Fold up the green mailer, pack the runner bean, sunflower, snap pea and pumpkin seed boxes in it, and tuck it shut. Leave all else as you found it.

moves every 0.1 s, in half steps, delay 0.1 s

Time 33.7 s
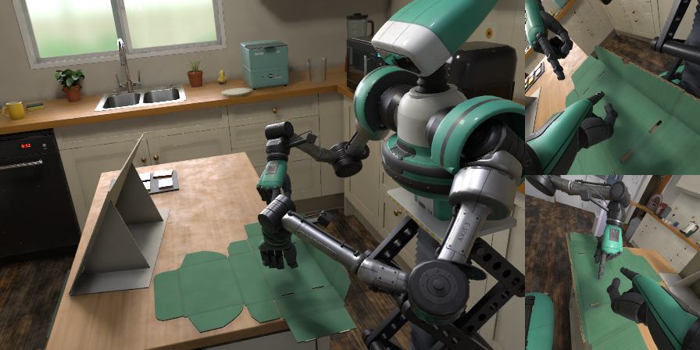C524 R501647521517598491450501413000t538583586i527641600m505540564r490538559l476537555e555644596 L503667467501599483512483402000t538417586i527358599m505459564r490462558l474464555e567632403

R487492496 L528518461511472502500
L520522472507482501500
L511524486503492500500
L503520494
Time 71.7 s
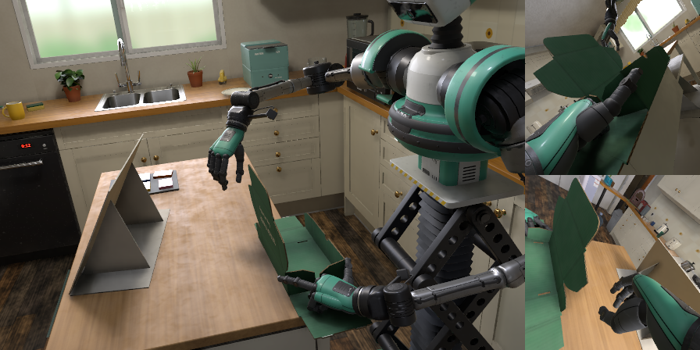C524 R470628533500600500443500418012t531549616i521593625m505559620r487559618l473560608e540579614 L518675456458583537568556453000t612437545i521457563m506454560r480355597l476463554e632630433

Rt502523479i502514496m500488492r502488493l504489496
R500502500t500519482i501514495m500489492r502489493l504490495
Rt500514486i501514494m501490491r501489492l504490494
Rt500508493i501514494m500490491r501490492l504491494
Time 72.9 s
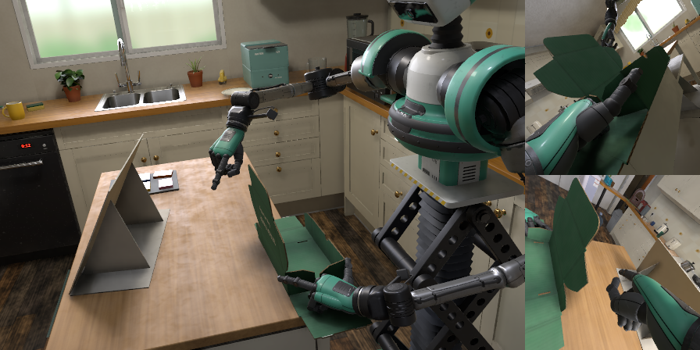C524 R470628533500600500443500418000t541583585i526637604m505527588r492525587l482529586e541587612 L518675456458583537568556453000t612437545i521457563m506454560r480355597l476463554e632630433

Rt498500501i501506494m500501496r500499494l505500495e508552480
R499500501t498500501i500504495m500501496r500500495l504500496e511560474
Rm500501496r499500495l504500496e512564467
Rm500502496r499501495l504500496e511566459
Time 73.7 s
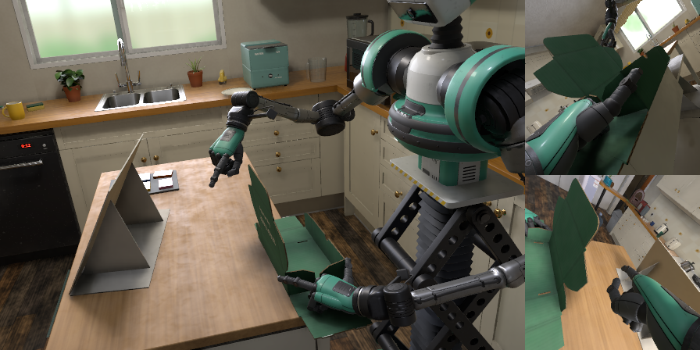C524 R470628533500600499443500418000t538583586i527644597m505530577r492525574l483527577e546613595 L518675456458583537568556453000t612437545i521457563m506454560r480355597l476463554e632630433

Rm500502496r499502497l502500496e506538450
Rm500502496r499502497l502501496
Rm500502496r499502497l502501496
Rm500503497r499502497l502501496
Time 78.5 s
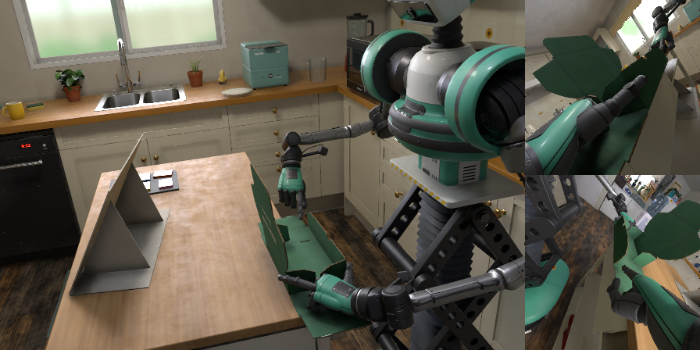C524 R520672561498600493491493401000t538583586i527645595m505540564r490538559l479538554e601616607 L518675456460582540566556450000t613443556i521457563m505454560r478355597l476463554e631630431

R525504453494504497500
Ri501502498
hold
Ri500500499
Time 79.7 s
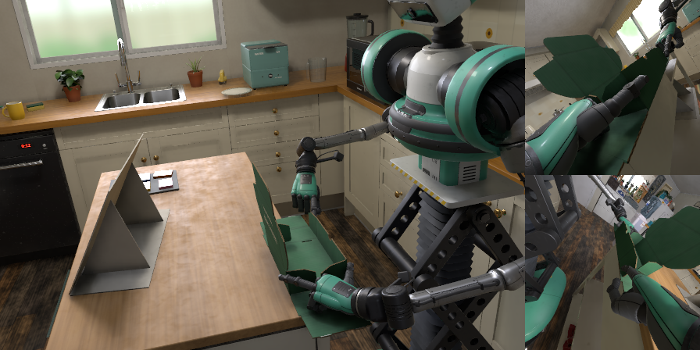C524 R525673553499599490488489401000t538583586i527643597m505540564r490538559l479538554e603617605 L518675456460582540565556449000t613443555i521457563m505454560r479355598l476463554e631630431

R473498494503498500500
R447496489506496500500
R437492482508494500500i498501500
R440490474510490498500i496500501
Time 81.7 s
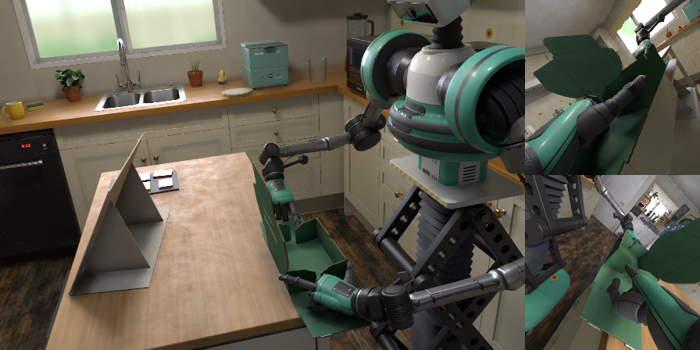C524 R507671543504598482516482403000t538583586i523649590m505540564r490538559l479538554e574623601 L518675456460582540565556449000t613443556i521457563m505454560r479355598l476463554e631631431

R507514548474524492500i504497505
R514516541473524494500
R522516532474524495500
R528516526473522497500i500499502
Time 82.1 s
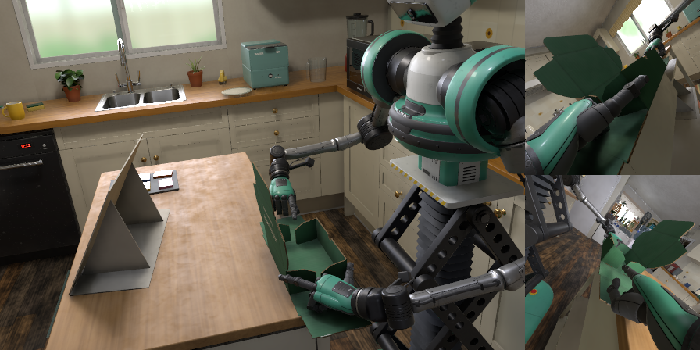C524 R510673552503592462497462407000t538583586i527646595m505540564r490538559l479538554e585623601 L518675456460582540565556449000t613443555i521457563m505454560r479355598l476463554e631631431

R533518520472522498500i500498502
R536520517472522498500i500499501
R537520516473522499500i500502497
R536520514473522499500
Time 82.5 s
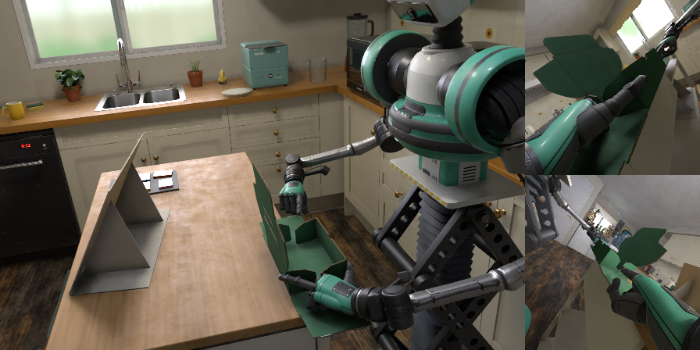C524 R517677555496582443482443419000t538583586i527642599m505540564r490538559l479538554e597625596 L518675456460582540565556449000t613443556i521457563m505454560r479355598l476463554e631631431

R534524507472522501500
R530528500473522502500
R528532491475524506500
R524534484475524509500
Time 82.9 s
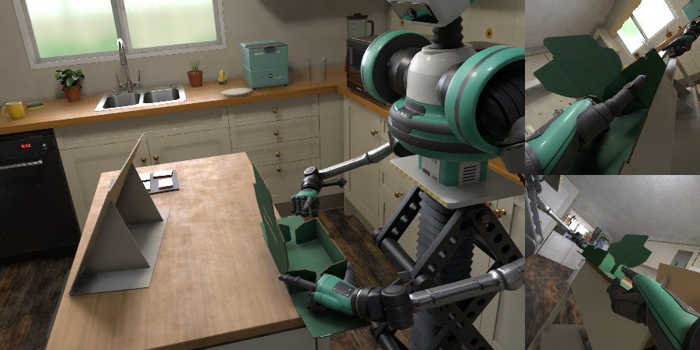C524 R524682555482569430471428437000t538583586i527644597m505540564r490538559l479538554e605628587 L518675456460582540565556449000t613443555i521457563m505454560r479355598l476463554e631631431

R519534480476520508500
R515530481480516506500e502508472
R508520486487512505500e501502490
R504512493493508502500e501500499
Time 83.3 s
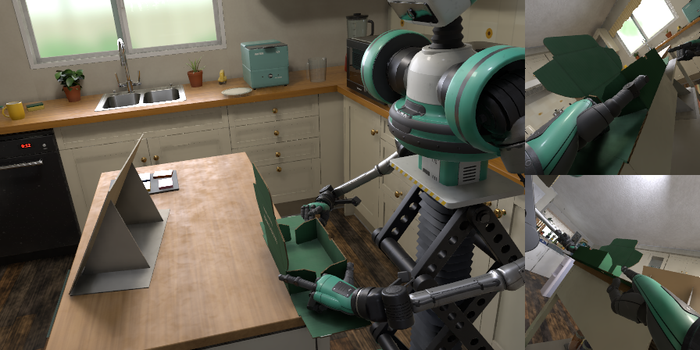C524 R527687551469556424469418452000t538583586i527644597m505540564r490538559l479538554e607630581 L518675456460582540565556449000t613443555i521457563m505454560r479355598l476463554e631630431

R501506496
R500502497499500501500
hold
hold
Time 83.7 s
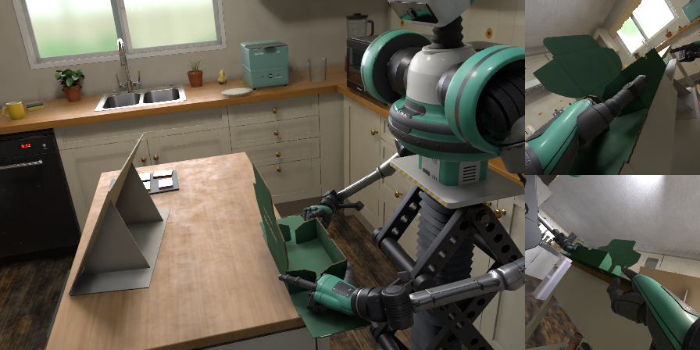C524 R528688551467555423469417454000t538583586i527644597m505540564r490538559l479538554e607630580 L518675456460582540565556449000t613443555i521457563m505454560r479355598l476463554e631630431

Rt499500499
Rt502494508i500498503m500499504
Rt502470529i499486514m500499521r500500501l500500501
Rt492437540i498471523m500526552r500500502
Rt479419530i498468523m501559556r500501505l500500503
Rt477431511i498479513m501559538
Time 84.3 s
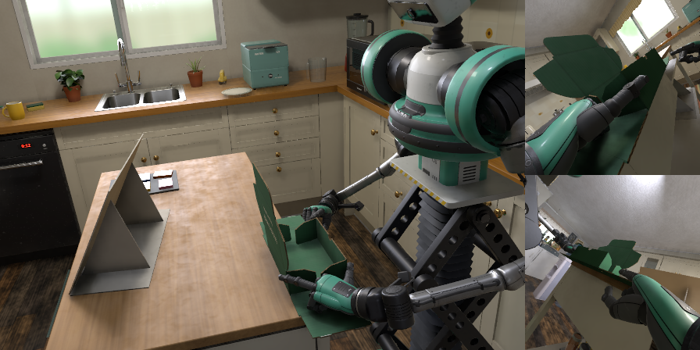C524 R528688551468555423469417454026t537544621i525625614m505546602r490538560l479538555e607630580 L518675456460582540565556449000t613443555i521457563m505454560r479355598l476463554e631630431

Ri499487506m501541511l500501504
Rt492482496m501521500r500500502
Rr500501502
hold
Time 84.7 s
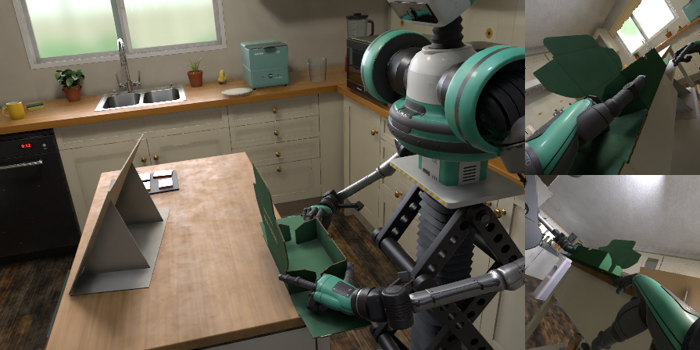C524 R528688551468555423469417454096t516489624i524607624m506603626r490539564l478538559e607630580 L518675456460582540565556449000t613443555i521457563m505454560r479355598l476463554e631630431

hold
R496500499r500501501 L499520501499500501500
R491500497 L494520500499500504500
R489502498 L490520499499500507500
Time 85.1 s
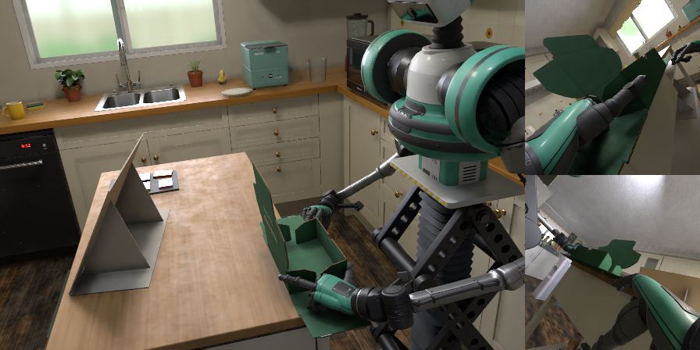C524 R527688551468555423469417454096t515488623i524606624m507606625r490540566l479539560e606630580 L518675456459582540565557449000t613443555i521457562m505454560r479356598l476463554e631631432

R487502496 L484520496499500507500t498497503m501501502r505499499
R487500496 L480520495497500506500r505498497
R486500498 L480520495497500506500t497497504r505498497
R487500496 L483520495497500506500t497497506m501501503
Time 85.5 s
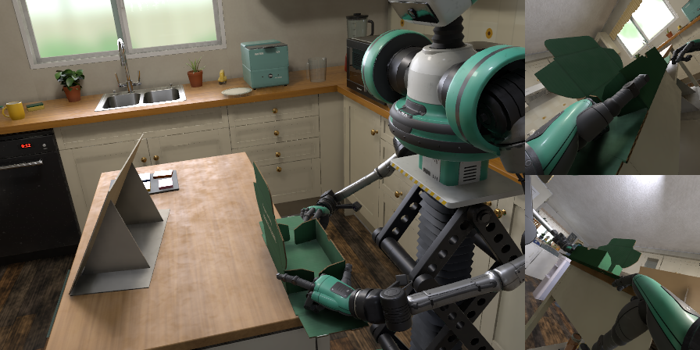C524 R525688550468555423469417454096t515488623i524606624m507606625r490540566l479539560e605631580 L515675456455581539562559449000t614444553i521457562m506454559r480356598l476463554e629632433

R490500496 L486520495499500504500t497498508r505496496
L490520496499500504500t497499509m500500503r505498498
R496502499
R496502499
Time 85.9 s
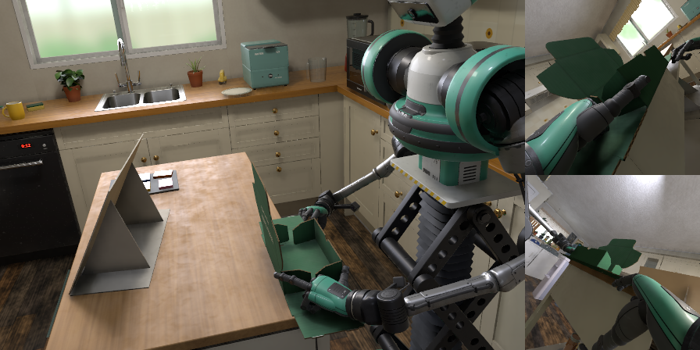C524 R524688550468555423469417454096t515488623i524606624m507606625r490540566l479539560e604631580 L514675455454580538561560448000t614445556i521457562m506454560r481355597l476463554e628632433

hold
hold
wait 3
R497516494501502499500t500506502i500495502m500498500
R493526487503504500500t500512502i500488502m500493500e489502500
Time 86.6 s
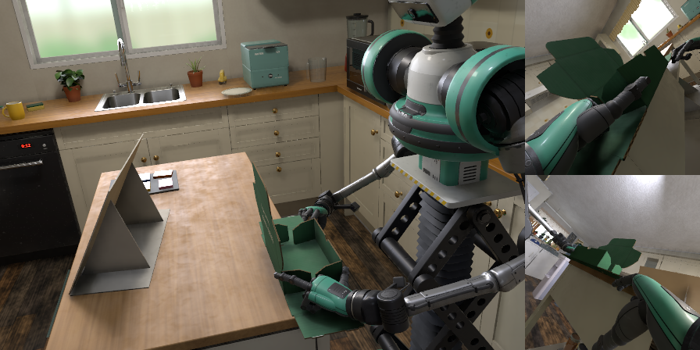C524 R524689550467555423468417454096t515489623i524605624m507606625r490540566l479539560e603631580 L514675455454580538561560448000t613446557i521457562m506454560r481356597l476463554e628632433

R471508484503500500500t500516501i500484501m500488500e482502508
R453480486506496500500i500489500m500489500
R461450488508496497500t500508499i500492499m500488500
R483426492513496493500t500509500i500490500m500488500
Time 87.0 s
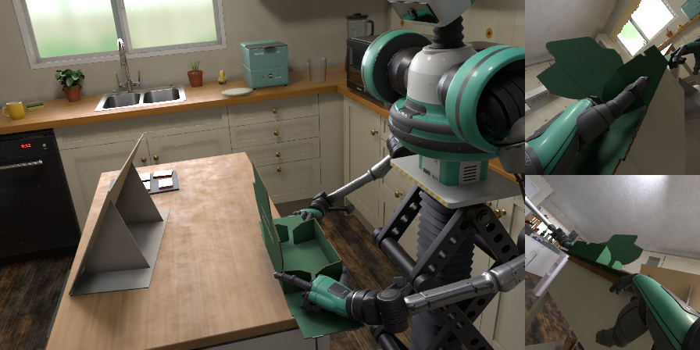C524 R517686547468558425469419450071t515505624i524590626m506593626r490540566l479539560e602631582 L514675455454580538561560448000t613446557i521457562m506454560r481356597l476463554e628632433

R497416492517498491500t500513500i500489500m500488500 L494520497
R500416486520502491500i500489500m500488500
R501428476521502489500t500504500i500499500m500498500e545464534
R500442467524500489500t501514498i499493499m500494498r500500498l500501498e528466540
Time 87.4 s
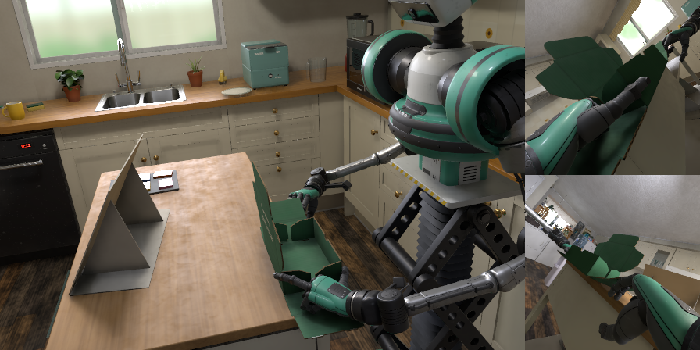C524 R518670544474571434463430439046t515516625i524578626m506578626r490540566l479539560e613624588 L514675455454580538561560449000t613446557i521456562m506454560r481356597l476463554e628632433

R499460455522494491500t502527493i499487497m499488496r500500497l501500497
R498474446520488491500t503532491i499482497m499484496r500500497l501501497
R497478439518482492500t499491502i501503501m500501502r500500502l500500502
R495472438520476494500i501511503m501507503r500500502l500500502
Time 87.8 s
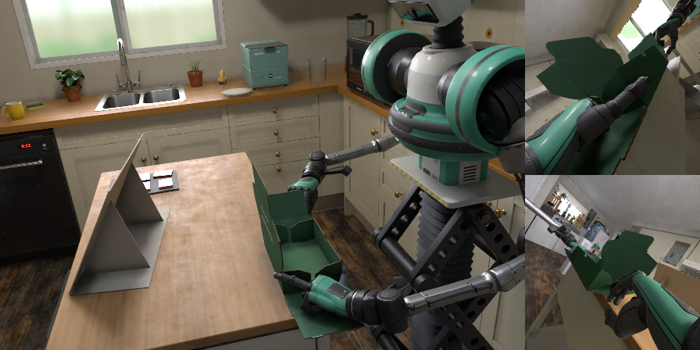C524 R519663534484582445464443426009t517542619i523564623m506566623r490540563l479539557e611621596 L514675455454580538561560448000t613446557i521457562m506454560r481356597l476463554e628632433

R490452455521472495500i501515503
R484430471523472496500i501510501r500500501l500500501
R484422476521470498500t500497500i501507500m500501500
R485430475523470499500
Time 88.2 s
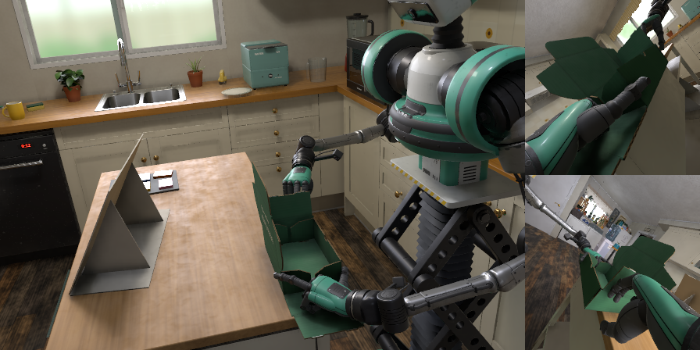C524 R517650527496590457480457412043t515519625i524578626m507575625r490540566l479539560e594618607 L514675455454580538561560448000t613446557i521456562m506454560r481355597l476463554e628632433

R486462471523472499500
R489494465524474501500i500502500
R490512461524474501500i500501500
R492522462521476501500
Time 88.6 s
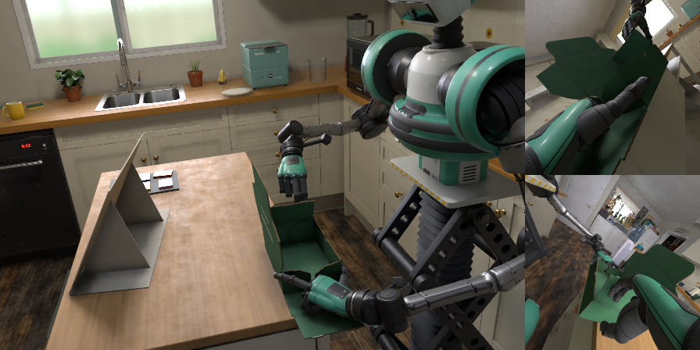C524 R516646522503596474500474403043t515518625i524577626m506575625r490540566l478539560e575616608 L514675455454580538561560448000t613446557i521456562m506454560r481355597l476463554e628632433

R492528468520480502500i500502500
R494532475520482505500i500501500
R496532477519484506500
R496536477519486506500
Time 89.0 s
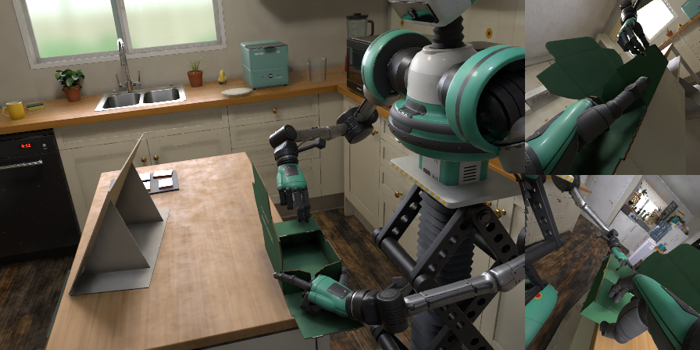C524 R515651517503599488514488402041t515518625i524578626m506571622r490540566l478539560e564618603 L514675455454580538561560448000t613446557i521456562m506454560r481355597l476463554e628632433

R496542477520488505500i500498500m500506504
R498540479519488504500m500505503
R497524486511492502500
Ri500498500
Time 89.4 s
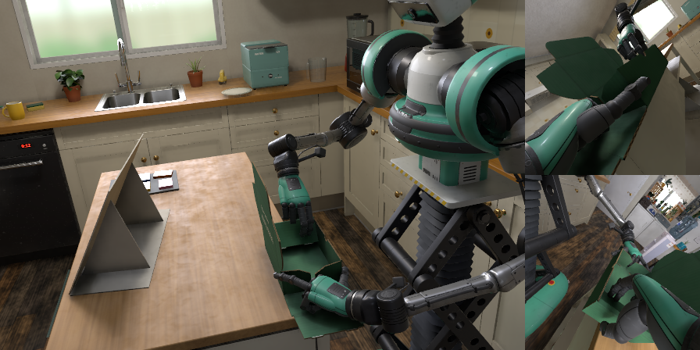C524 R515658513500600500523500403044t515518625i524577626m506578626r490540566l478539560e559620598 L514675455454580538561560448000t613446557i521456562m506454560r481355597l476463554e628632433

Rm500499500
Ri499498500
R496504499t500503500i499499500
R494508497510500501500t500505500m500499499
R493514496519500504500t500505500m500499499
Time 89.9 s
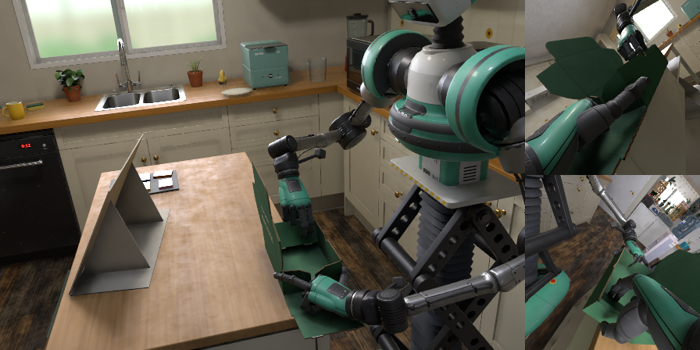C524 R515658514500600501523501403043t515519625i524576626m506577626r490540566l478539560e559620597 L514675455454580538561560448000t613446557i521456562m506454560r481355597l476463554e628632433

R493514496523500505500t500505500
R496514496523500505500t500505500
R496512496520500505500t500505500
R497510497516500504500t500505500
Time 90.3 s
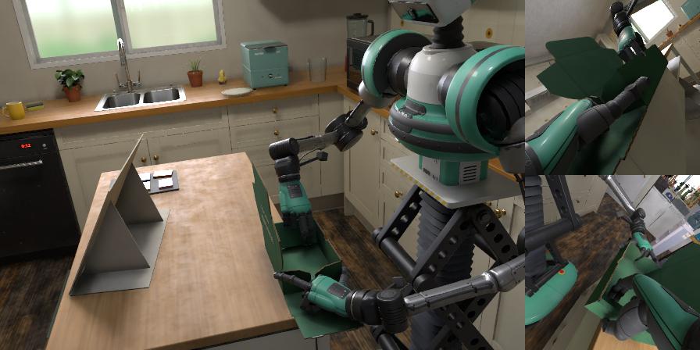C524 R515661514496598517523518404036t515525625i523576626m506576625r490540566l478539560e554620594 L514675455454580538561560448000t613446557i521456562m506454560r481355597l476463554e628632433

R497506500510500501500t500505500
R496504502506500500500t500507498i500496499m500497499r500500499l500500499
R496504504i500495499m500496499r500500498l501500498
R495504506t501508497i500493499m500495499r500500497l501500497
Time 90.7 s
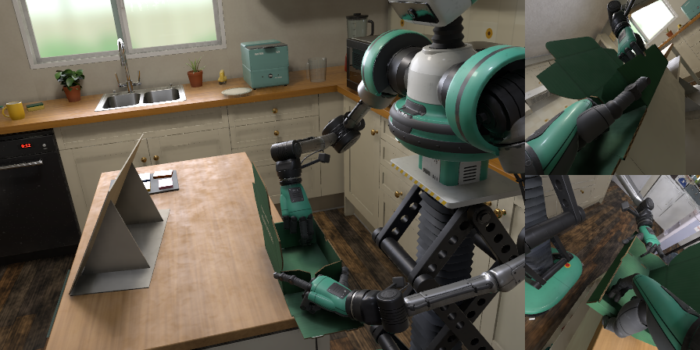C524 R514661514495597524522524406031t515530624i523575625m506575625r490540566l478539559e553620593 L514675455454580538561560448000t613446557i521456562m506454560r481355597l476463554e628632433

R495502506t501507498i500493499m500495499
R496500504t501507498r500501498
R495500506t501508498i499494499r500501498l500501498
R495502506500500500500t501509498m500497500r500500498
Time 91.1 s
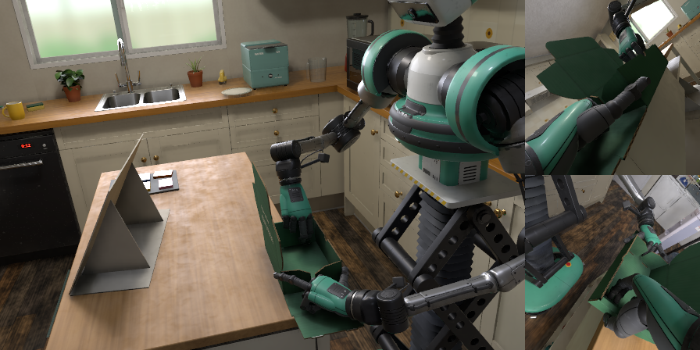C524 R514661515495597524523524406023t515533623i524571625m506571624r490541563l479539557e553620594 L514675455454580538561560448000t613446557i521456562m506454560r481355597l476463554e628632433

R495502506t501509497i499494499m500496499r500500498
R496502507t501510497i500493499m500495499
Rt501511497i500492499m500495499l500500499
R496502504t501511497m500496499r500499499
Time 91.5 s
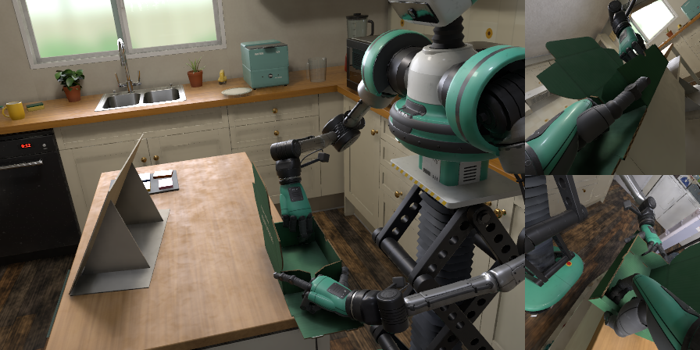C524 R514661516494597524523525406016t515537622i523568625m506568623r490542561l479540555e553620594 L514675455454580538561560448000t613446557i521456562m506454560r481355597l476463554e628632433

Rt501512496i499493498m500496499
Rt501514495i499492498m499495499
Rt502515495i499492498m499495499r500499499l500500499
Rt502515494i499493498m500495499
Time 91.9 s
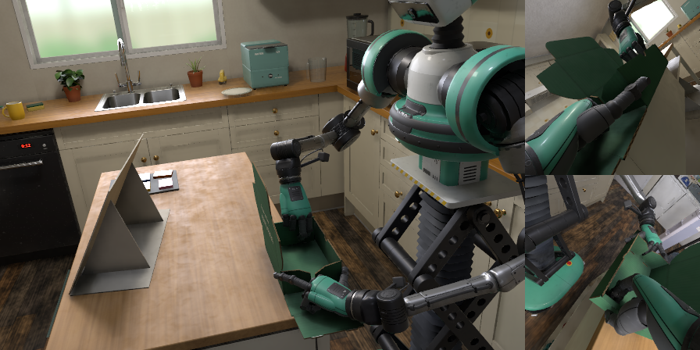C524 R514661516494597524523525406010t515539622i523564624m506564623r490542559l479540554e553619594 L514675455454580538561560448000t613446557i521456562m506454560r481355597l476463554e628632433

Rt502517493i499492498m500496499
Rt502518493i499491498m500495499
Rt500508498i498493500m499495500l500501499
Rt502516495i498487495m499487494
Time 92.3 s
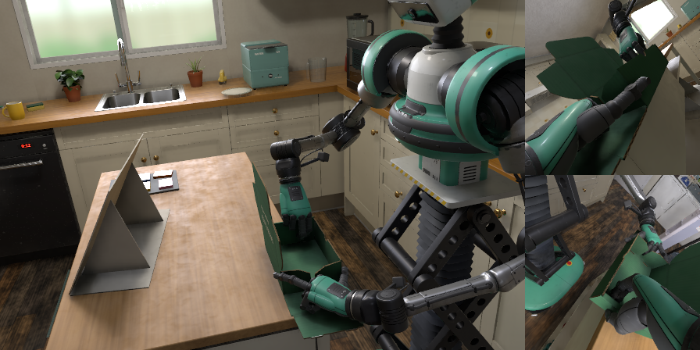C524 R514661517494597524523525406007t515540622i523562624m506561623r490542558l478540553e553619594 L514675455454580538561560448000t613446557i521456562m506454560r481355597l476463554e628632433

Rt503523490
Rt504524490m499490493
hold
Rm500491495
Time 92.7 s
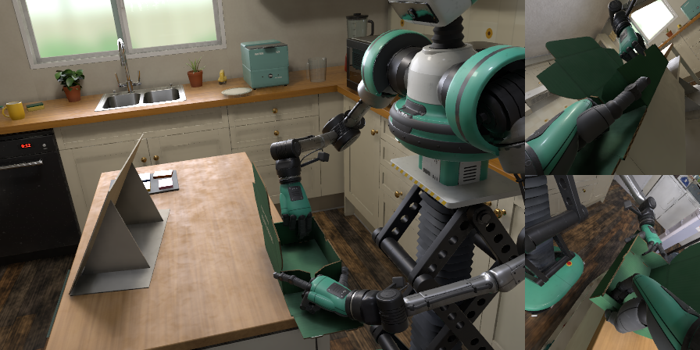C524 R514661516494597524523525406004t515540623i521560623m504559622r490542558l478541552e554619594 L514675455454580538561560448000t613446557i521456562m506454560r481355597l476463554e628632433

Rt503523490
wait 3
R496510499t500503499i502504501m502504503r500498508l501498507
R497518497t502516494i501497500m501498501r500499505l501498505
R497522494t503528486i500491497m501493497r500500503l501499502
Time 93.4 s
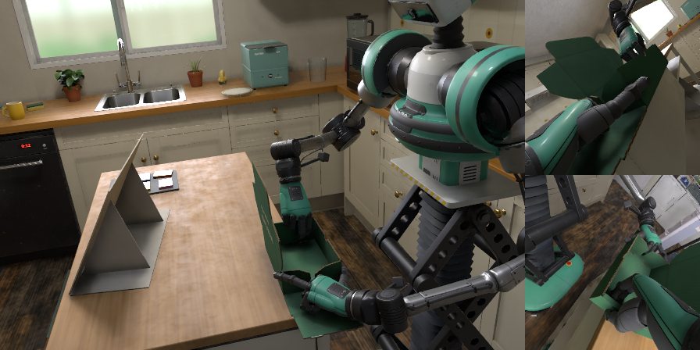C524 R514661516493597524522524406007t516539624i523562624m506561623r490540559l479539557e554619594 L514675455454580538561560448000t613446557i521456562m506454561r481355597l476463554e628632433

R497526494t504532484i499488496m500489495r500501500l501501498
R498528493t504533483i499488495m500490495r500501499
R500528494i499490496l500501498
R498528496m499492497r499501500l500500498
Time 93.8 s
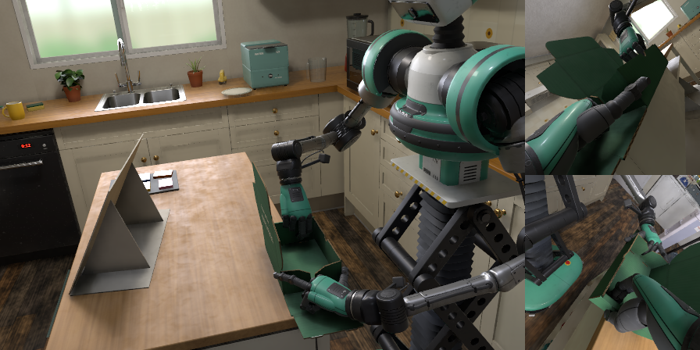C524 R514662516493597523522524406004t516539624i523557622m506557621r490542556l479540555e554620594 L514675455454580538561560448000t613446558i521456562m506454560r481355597l476463554e627632433

Rl500500498
Rl500501498
hold
Rt501514494i500500501m500499500r500500501l501500500
Rt499492500i500500501m501500500
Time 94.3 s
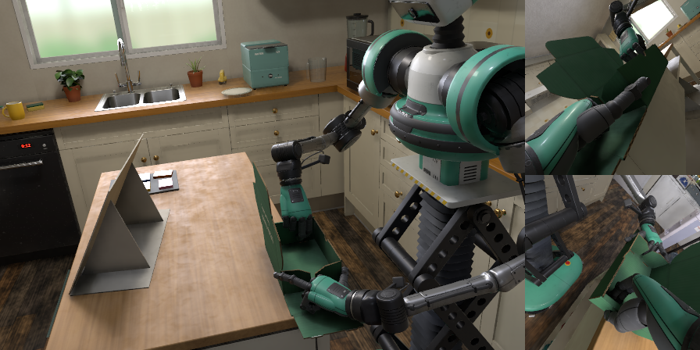C524 R514663516493597523522524406004t516538624i523557622m506557621r490543555l478541552e554620594 L514675455454580538561560448000t613446558i521456562m506454560r481355597l476463554e627632433

Rt499489499m501500500
Rt499488499i500499499m500501500r500500501
Rt500493499m499500500
Rt501502500
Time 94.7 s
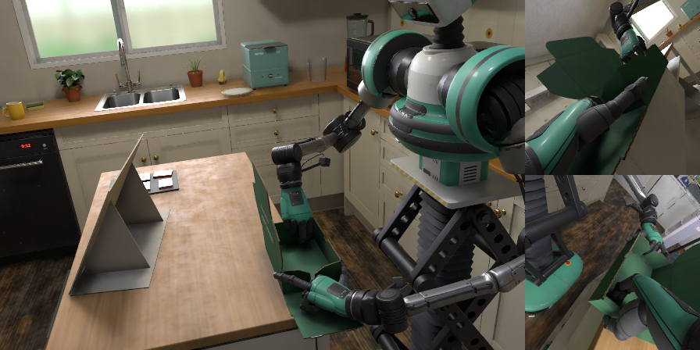C524 R514664515493597524523525406016t515526623i523556622m506557621r490543553l478541553e554620593 L514675455454580538561560448000t613446558i521456562m506454561r481355597l476463554e628632433

Rt501507501
Rt501508501
hold
Rt500505500
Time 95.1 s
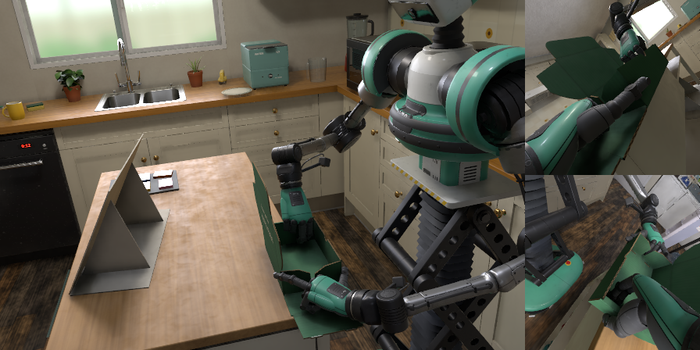C524 R514664515493597524523525406010t516532625i523557622m505557621r490543553l478541553e554620593 L514675455454580538561560448000t613446558i521456562m506454561r481355597l476463554e628632433

Rt500507499
Rt501509499
Rt501510498
R497510503t499502499i501506503m501505504r500497513l500498507
R497508500i501504503m501503504
R497506497t499501499m501501503
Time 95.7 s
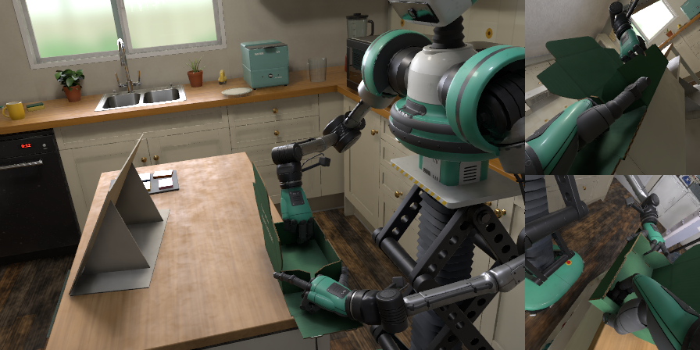C524 R514664515493597524523525406014t515531625i524561624m506560624r490541559l478539558e554620593 L514675455454580538561560448000t613446558i521456562m506454561r482355597l476463554e628632433

Ri500498501m500497501
Ri500496500m500496500
Ri500496500m500495500
Rt500501500i500495500m500495500
